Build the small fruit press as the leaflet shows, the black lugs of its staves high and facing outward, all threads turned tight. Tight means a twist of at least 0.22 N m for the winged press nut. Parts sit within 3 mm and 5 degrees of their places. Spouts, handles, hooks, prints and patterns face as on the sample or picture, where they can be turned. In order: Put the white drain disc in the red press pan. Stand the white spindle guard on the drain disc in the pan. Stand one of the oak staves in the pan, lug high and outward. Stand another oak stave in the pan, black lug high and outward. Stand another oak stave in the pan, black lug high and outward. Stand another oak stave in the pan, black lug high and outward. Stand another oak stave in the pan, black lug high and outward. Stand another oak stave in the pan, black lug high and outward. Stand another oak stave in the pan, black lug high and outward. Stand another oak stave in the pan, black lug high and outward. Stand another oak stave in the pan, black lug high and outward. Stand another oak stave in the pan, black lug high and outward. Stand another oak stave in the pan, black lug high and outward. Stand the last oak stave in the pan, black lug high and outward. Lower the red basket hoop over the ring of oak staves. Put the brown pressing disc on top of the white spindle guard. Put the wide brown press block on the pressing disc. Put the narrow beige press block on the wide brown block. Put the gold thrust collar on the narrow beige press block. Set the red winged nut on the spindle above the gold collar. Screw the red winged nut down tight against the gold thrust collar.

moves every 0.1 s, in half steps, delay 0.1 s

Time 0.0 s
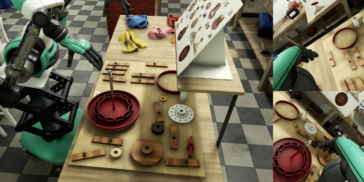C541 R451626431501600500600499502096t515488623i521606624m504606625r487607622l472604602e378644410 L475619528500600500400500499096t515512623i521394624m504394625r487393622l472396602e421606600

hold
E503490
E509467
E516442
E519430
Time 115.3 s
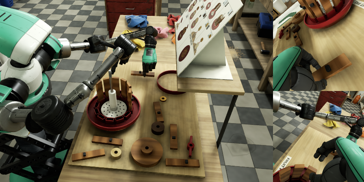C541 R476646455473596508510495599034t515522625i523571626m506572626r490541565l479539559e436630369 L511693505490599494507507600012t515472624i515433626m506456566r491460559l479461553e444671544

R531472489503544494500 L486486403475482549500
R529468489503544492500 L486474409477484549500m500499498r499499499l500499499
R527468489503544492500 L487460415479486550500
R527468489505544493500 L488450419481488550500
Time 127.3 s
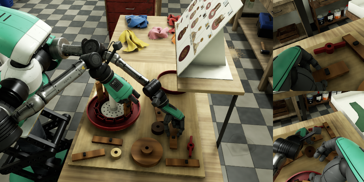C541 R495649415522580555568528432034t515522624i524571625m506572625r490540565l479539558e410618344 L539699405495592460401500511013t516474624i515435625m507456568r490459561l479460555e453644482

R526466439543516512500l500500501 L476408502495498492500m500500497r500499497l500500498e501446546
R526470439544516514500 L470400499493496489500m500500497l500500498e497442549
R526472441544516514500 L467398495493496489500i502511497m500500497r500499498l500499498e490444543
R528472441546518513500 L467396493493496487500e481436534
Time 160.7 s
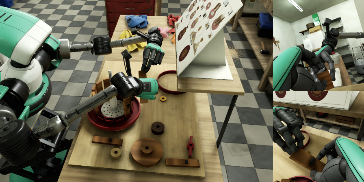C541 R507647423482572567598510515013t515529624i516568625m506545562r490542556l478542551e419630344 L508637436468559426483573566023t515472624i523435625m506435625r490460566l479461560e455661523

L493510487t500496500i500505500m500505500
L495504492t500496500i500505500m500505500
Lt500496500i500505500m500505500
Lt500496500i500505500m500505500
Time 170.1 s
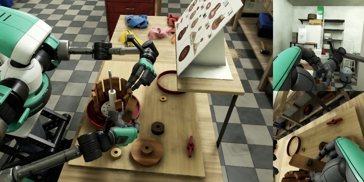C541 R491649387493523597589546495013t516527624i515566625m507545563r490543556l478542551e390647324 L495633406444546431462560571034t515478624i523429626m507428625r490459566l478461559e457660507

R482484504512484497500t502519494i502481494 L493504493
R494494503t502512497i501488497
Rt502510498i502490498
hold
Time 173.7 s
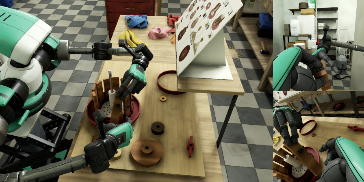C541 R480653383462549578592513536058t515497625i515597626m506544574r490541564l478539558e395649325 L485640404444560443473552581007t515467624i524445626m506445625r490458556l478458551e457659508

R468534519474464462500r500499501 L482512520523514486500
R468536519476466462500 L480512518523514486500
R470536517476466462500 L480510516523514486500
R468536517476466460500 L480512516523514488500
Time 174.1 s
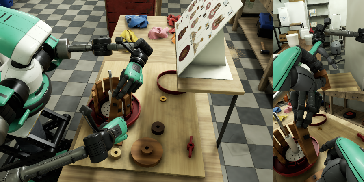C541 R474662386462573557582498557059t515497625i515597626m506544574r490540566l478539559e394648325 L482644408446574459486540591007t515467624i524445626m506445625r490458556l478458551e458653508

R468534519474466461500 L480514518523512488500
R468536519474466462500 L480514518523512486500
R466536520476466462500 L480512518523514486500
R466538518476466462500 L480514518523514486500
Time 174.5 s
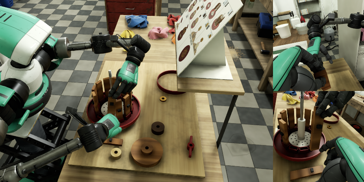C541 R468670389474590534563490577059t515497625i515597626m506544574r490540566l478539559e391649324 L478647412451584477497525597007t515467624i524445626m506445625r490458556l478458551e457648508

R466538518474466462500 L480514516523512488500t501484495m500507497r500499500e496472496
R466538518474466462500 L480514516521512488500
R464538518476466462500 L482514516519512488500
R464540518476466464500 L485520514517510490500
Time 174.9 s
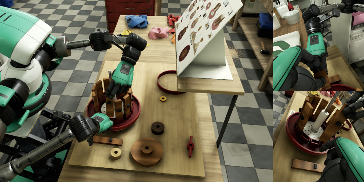C541 R462679392494599512540491591059t515497625i515597626m506544574r490540566l478539559e386650323 L474651417458590495508509599007t515467624i524445626m506445626r490457556l478458551e456643507

R465540516476468466500 L489524507511506493500
R473540513481474474500 L494528503
R485544508490486485500 L498524500
R494536503497494494500 L500516500
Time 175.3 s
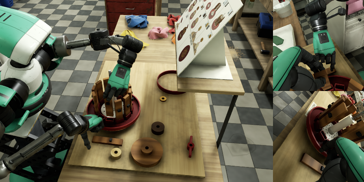C541 R456687394517598497517500599059t515497625i515597626m506544574r490540566l478539559e381652322 L472656419463593505513500599007t515467624i524445626m506444626r490457556l478458551e456643507

R498520500
hold
hold
hold
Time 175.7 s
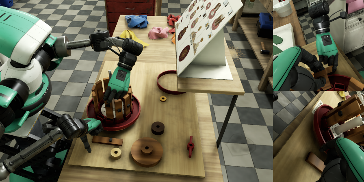C541 R456693395520598497514501599059t515497625i515597626m506544574r490540566l478539559e379653322 L472658419463593504513501599007t515467624i524445626m506444626r490457556l478458551e457644508

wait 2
L498502498502498500500
L498506498
L498508496502498502500
L498510498502498502500
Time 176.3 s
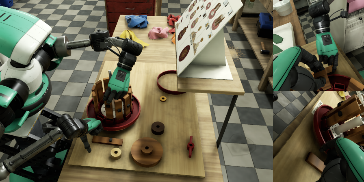C541 R456692395520598497515500599059t515497625i515597626m506544574r490540566l478539559e379653322 L472659419463593505512500599007t515467624i524445626m506444626r490457556l478458551e457644508

L498510498502498500500
L500510500
L500510500
L500510500
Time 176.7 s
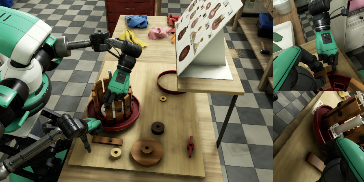C541 R456692395520598497515500599059t515497625i515597626m506544574r490540566l478539559e379653322 L471661418462592505511499599007t515467624i524445626m506444626r490457556l478458551e457645508

L498510500
L498510500
L500510500
L500508500
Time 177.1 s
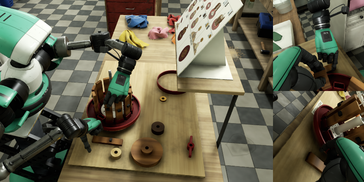C541 R456692395520598497515500599059t515497625i515597626m506544574r490540566l478539559e379653322 L471663418462592505511499599007t515467624i524445626m506444626r490457556l478458551e457647508

L500508500
L498510500
L500510500
L500508500
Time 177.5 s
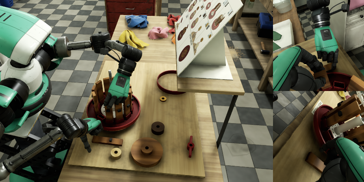C541 R456692395520598497515500599059t515497625i515597626m506544574r490540566l478539559e379653322 L471665418462592505511499599007t515467624i524445626m506444626r490457556l478458551e457648509

L500504500
hold
L498500500
hold
Lt502487496i499507497m499506497
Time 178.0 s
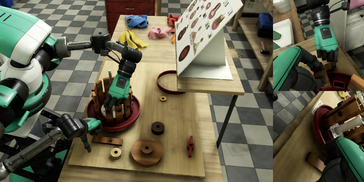C541 R456692395520598497515500599059t515497625i515597626m506544574r490540566l478539559e379653322 L471666418462592505511499599007t515467624i524445626m506444626r490457556l478458551e457648509

R500498500 Lt501496499i500502499m500502499
R500494500 Lt500501500i500499500m500499500
R500492500 Lt500501500i499499500m500499500
R500494500 L500498500t500502500i499498500m500498500
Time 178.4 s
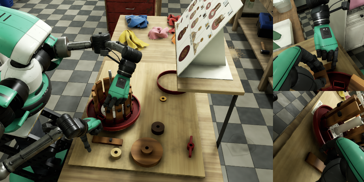C541 R456692395520598497515500599059t515497625i515597626m506544574r490540566l478539559e379653322 L471667418462592505511499599010t515469624i524444626m506443626r490457556l478458551e457649509

R500494500 L500492500t500502500i500498500m500497500e498490502
R500492500 L500484500t500505500i500493500m500493500r500501501l500501501
R500492500 L500472500t500509500i500488500m500488500r500503503
R498492500 L502464504t500506500r500502506l501502505
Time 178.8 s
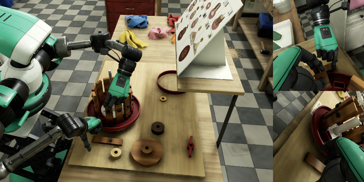C541 R456690395520598497515500599059t515497625i515597626m506544574r490540566l478539559e380653322 L471665418462592505511499599018t515472624i523439626m506438626r490458557l478459551e457647509

R498492500 L514456515t500502500m500494500l501501504
R500490500 L529456531l501502504
R502490502 L552464553500498500500r500500502l500500504
R504492502500502500500 L570476569r500500502
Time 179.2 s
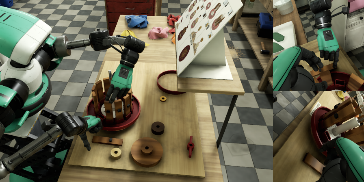C541 R456689394520598497515500599059t515497625i515597626m506544574r490540566l478539559e380653322 L475656422462592505511499599030t515476624i523431626m506430626r490460562l479461556e457643508

R502498502 L576484577r500500502l501500502e495486509
R500504500 L573486579498498502500r500500502l501500501e497484506
R498508500 L563486584498496502500r500500502e497488512
R500508500 L552488593498494504500e496494523
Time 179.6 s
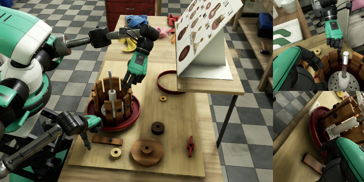C541 R456689395520598496515500599059t515497625i515597626m506544574r490540566l478539559e380653322 L491653438461592503509500600030t515476624i523431626m506430626r490460565l479461559e456641510

R500508500 L535494601496492504500e495504549
R500506500 L519496607495488507500e493512569
R498508500 L505500610495486509500e488518582
R498506500 L499498611497486508500e482514580
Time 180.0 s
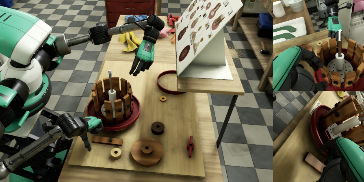C541 R456691395520598497515500599059t515497625i515597626m506544574r490540566l478539559e380653322 L497651459457590498502503600030t515476624i523431626m506430626r490460566l479461559e455641519

R498506500 L499494609499486508500
R500506500 L503490606501488506500
R500506500 L507486602504488504500
R500504500 L508484594506490501500
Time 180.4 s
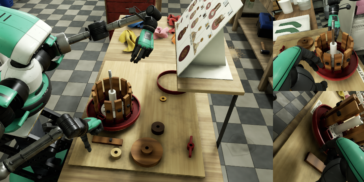C541 R456692395520598496515500599059t515497625i515597626m506544574r490540566l478539559e380653322 L497650481454588493492504600030t515476624i523431626m506430626r490460566l479461559e451644534

R500502500 L506484574506492499500
R500502500 L504488554504494500500
R500502500 L503492528
hold
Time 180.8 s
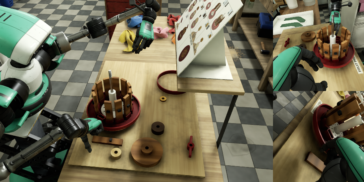C541 R456693395520598496515500599059t515497625i515597626m506544574r490540566l478539559e380653322 L499647496454588492486501599030t515476624i523431626m506430626r490460566l479461559e448642539

hold
hold
hold
R498504500
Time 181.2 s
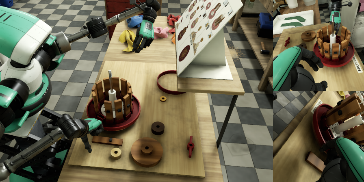C541 R456693395520598497515500599059t515497625i515597626m506544574r490540566l478539559e380653322 L499647496454589493486501599030t515476624i523431626m506430626r490460566l479461559e448642539

R498508500
R500510502500500498500
R500510502
R498510502
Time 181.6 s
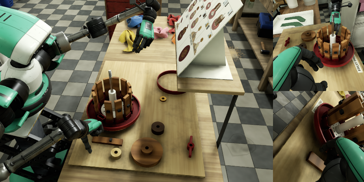C541 R456695395521598496515500599059t515497625i515597626m506544574r490540566l478539559e379654322 L499647496454589493486501599030t515476624i523431626m506430626r490460566l479461559e448642539

R498510500
R500510500
R500510500
R500510500
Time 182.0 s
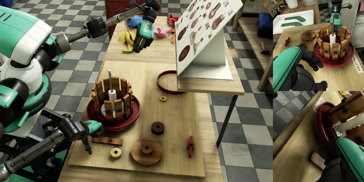C541 R456697395521598496515500599059t515497625i515597626m506544574r490540566l478539559e379654322 L499647496454589493486501599030t515476624i523431626m506430626r490460566l479461559e448642539

R498510500
R498510500
R500510500
R500506500
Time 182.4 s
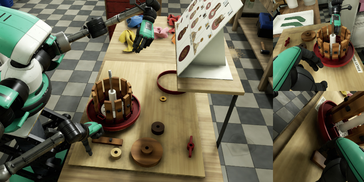C541 R456699395521598496515500599059t515497625i515597626m506544574r490540566l478539559e379654322 L499647496454589493486501599030t515476624i523431626m506430626r490460566l479461559e448642539

hold
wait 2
R499500490t500505500i500495500
R496500478t500511500i500490500
R495500468t500511500i500489500
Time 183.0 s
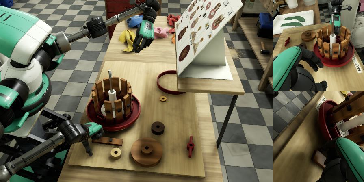C541 R456700394521598496515500599057t515498625i515596626m506544574r490540566l478539559e378654322 L499647496454589493486501599030t515476624i523431626m506430626r490460566l479461559e448642539

R494498466t500510500i501490500
R496492476t500510500i501489500
R499484492t500510500i500489500
R511478505500494500500t500508500i500496500
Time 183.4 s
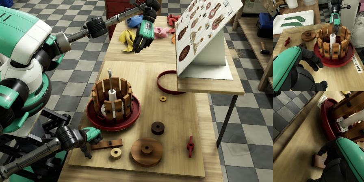C541 R455699388521598497515500599037t515511625i515582626m506544574r490540566l478539559e374655321 L499647496454589493486501599030t515476624i523431626m506430626r490460566l479461559e448642539

R521478512500486500500t500502500i500496500
R538484520500474502500t500502500
R549490525500468502500i500495499e581484510
R547494525500468500500t501509498i501489498m500500498r500501498l501500499
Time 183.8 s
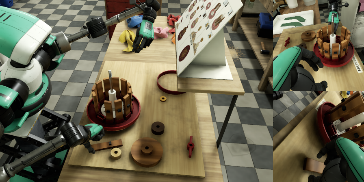C541 R459695390521598499506500600027t515517625i515575626m506544574r490540566l478539559e381654322 L499647496454589493486501599030t515476624i523431626m506430626r490460566l479461559e448642539

R536494518500476500500t500501500i499500500m500500501r500501500l500500501
R519496510500486500500m500500501
R506498503i499506501r500500501
Ri500502500
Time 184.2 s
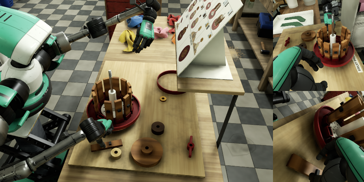C541 R467694395520598502488500599022t515521624i515572625m507544574r490541566l478539560e394651325 L499647496454589493486501599030t515476624i523431626m506430626r490460566l479461559e448642539

hold
hold
R498502496500496500500
R497504492500490500500
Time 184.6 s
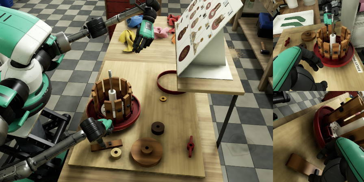C541 R467694395520598502487500599025t515519625i515574625m507544574r490541566l478539560e394651325 L499647496454589493486501599030t515476624i523431626m506430626r490460566l479461559e448642539

R497506490500488500500
R497506490502490500500
R497506492502492500500
R497508494500492498500
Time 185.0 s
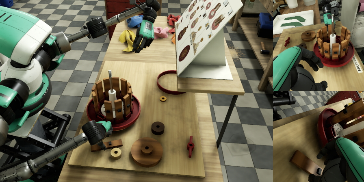C541 R467696393520598505480500598025t515519625i515574625m507544574r490541566l478539560e394652325 L499647496454589493486501599030t515476624i523431626m506430626r490460566l479461559e448642539

R498508496
R498510498
R498510500
R500512500
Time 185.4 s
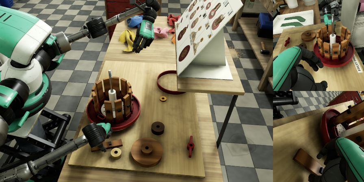C541 R466698392521598505477500597025t515519625i515574625m507544574r490541566l478539560e394653325 L499647496454589493486501599030t515476624i523431626m506430626r490460566l479461559e448642539

R500510500
R500510500
hold
hold
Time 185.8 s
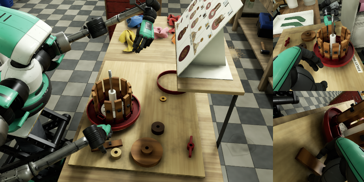C541 R466700392521598505477500597025t515519625i515574625m507544574r490541566l478539560e394653325 L499647496454589493486501599030t515476624i523431626m506430626r490460566l479461559e448642539

hold
Rt500506500i500495500 L495496492498504498500t500502500i500498500m500498500e498492502
R500502500 L488490485494506497500
Rt500506500i500495500 L484484478491508495500
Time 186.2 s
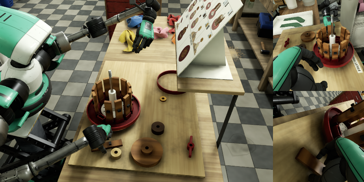C541 R467700392521598505477500597022t515521625i515572625m507544574r490541566l478539560e394653325 L498647495454589493488502599032t515476624i523430626m506429626r490460566l479461559e448642539

Rt500506500i500495500 L481482472489510495500
Rt500507499i500495500 L478480464487514495500
Ri500495500 L476478460483514494500
Rt500508499i500495500 L474476459483516492500
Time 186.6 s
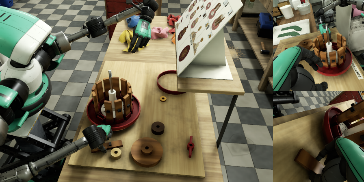C541 R466700392521598504477501597017t514524625i515567626m507544574r490541566l478539560e394653325 L494643488457590489496510599034t515478624i523429626m506428626r490460566l479461559e447642540

Rt501507499i501494499m500500499l501500499 L472474459481516492500
Rt502515496i502486496m500500497r500500497l501500498 L471472455481516492500
Rt503524493i504479492l501500497 L471474455483516492500
Rt503525492i504477491m500500497r500500497 L473474455483518492500
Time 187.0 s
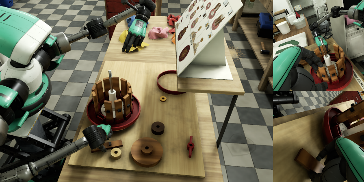C541 R466700392521598505477500597014t515526625i515566626m507544573r490541565l479539559e394653325 L489638479461591482509523597034t515478624i523429626m506428626r490460566l479461559e448644539

R498498500i503476491m500500497r500500497l500500497 L473474457481518492500e503502492
R498476500m500500497 L471474455481516492500e503496494
R498448498502498498500t502521494i503480494m500500497r500500497l500500498 L469474455483516492500e505500489
R493420495505490487500t501514496i502487496m500500497r500500497l501501498 L471474457483516492500e507502485
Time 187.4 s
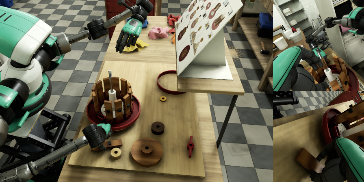C541 R466697392521598505477500597013t515526625i515565625m507544569r490540561l479540555e394653325 L483632470465590475522534592034t515478624i523429626m506428626r490460566l479461559e449644538

R487402489510480477500t501512497i502489497m500500497l501501498 L471474457481516492500
R481392488513472467500t501513497i502487496m500500497r500501497l500501498 L471474457481516494500
R479394492516466462500t501516496i503485495m500500497l500500498 L471474457483518492500
R479404514518464460500t501518495i503482494m500500497l500500498 L471476457483518492500
